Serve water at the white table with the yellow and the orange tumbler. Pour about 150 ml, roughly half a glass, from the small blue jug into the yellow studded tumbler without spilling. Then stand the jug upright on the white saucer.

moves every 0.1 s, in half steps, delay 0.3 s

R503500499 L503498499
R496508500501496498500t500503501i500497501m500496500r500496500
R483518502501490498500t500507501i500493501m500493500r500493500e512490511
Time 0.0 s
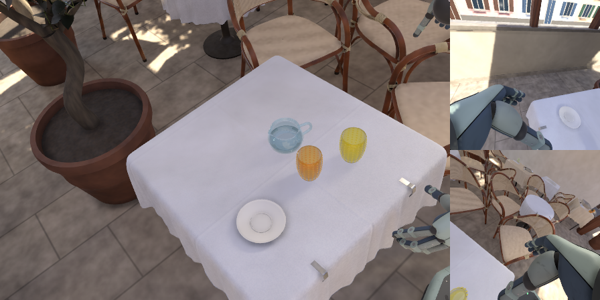C550 R598649453469595509576519562081t513490603i518589604m503590605r489590602e634626386 L555656333461567563566473570081t513510603i518411604m503411605r489410602e632624272

R470532505502482496500t500510501i500490501m500490500r500490500
R460544506505476496500t500511500i500490500m500489500r500490500
R449554507506470494500t500511500i500490500m500489500r500490500
R441558505506466492500t500511500i500490500m500489500r500489500 L502500501
R436560504506464492500t500505500i500498500m500498500r500494500
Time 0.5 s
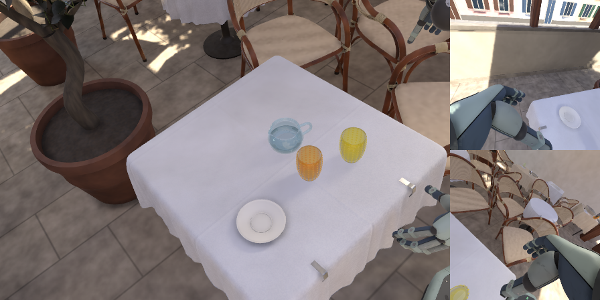C550 R592656454470595507569516570066t513500605i518578606m503579605r490579602e638623390 L555656333461567563566472570081t513510603i518411604m503411605r489410602e632624272

R435558506506464494500t501515499i500492500m500496500r500495500
R435556506504464493500t500501500i500498500r500499500
R437554507505464491500t500504500i500497500r500499500
R437554507506462492500t499496500
R437552507506462494500m500499500
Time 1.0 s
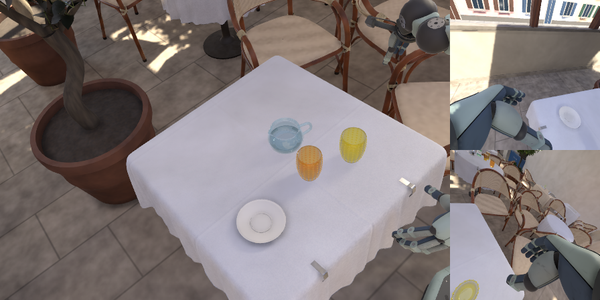C550 R575671456476597503544508589041t513515604i518567606m503569605r490569602e635624399 L555656333461567563566472570081t513510603i518411604m503411605r489410602e632624272

R436550504506464494500
R436548504506464494500t500499500
R435548506506464492500
R435550506506464492500
R435552506506464494500
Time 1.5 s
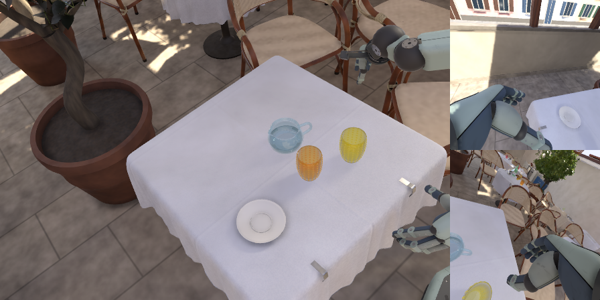C550 R559684457481598502516501599044t512511604i518567606m503568605r490569602e629628404 L555656333461567563566473570081t513510603i518411604m503411605r489410602e632624272

R438554505504464493500
R438558505504464493500
R435564506506464492500
R435572506506464494500
R438578505506464494500
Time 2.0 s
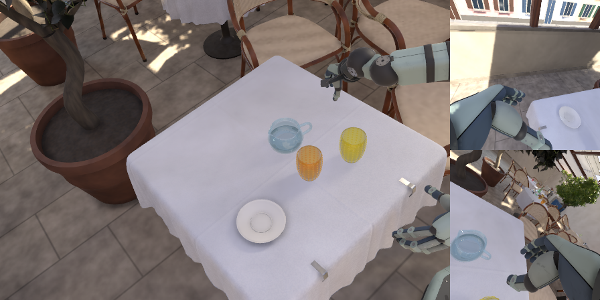C550 R542697459489599502483496599044t512511604i518567606m503568605r490569602e618637407 L555656333461567563566473570081t513510603i518411604m503411605r489410602e632624272

R441582505506466494500
R444588504506468494500
R451584503505474496500
R460574503501482498500
R471556503500490500500
